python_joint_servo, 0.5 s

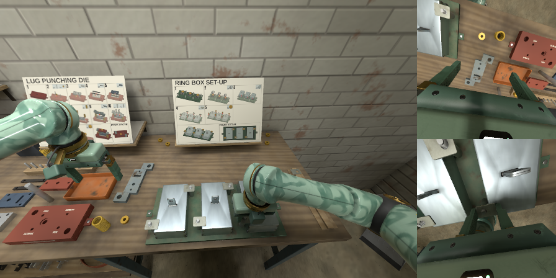R joints 50 38 -69 131 105 -131 -51, 313 -137 77, 1 1 -100, 1 -100 -1, 41. L joints 74 65 -64 117 129 -125 94, 407 319 198, -1 1 -100, -1 100 1, 110. Torso joints 376. Base. Camera 137 -4 571, 76 -4 -65, -5 -100 0
right.servo_j([0.879, 0.671, -1.196, 2.284, 1.835, -2.288, -0.893])
right.gripper.move(0.041)
left.servo_j([1.290, 1.140, -1.121, 2.042, 2.249, -2.179, 1.637])
left.gripper.move(0.110)
torso.move(0.376)
base.move(0.000, 0.000, 0.000)

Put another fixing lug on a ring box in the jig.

right.servo_j([0.878, 0.670, -1.196, 2.284, 1.833, -2.287, -0.893])
right.gripper.move(0.054)
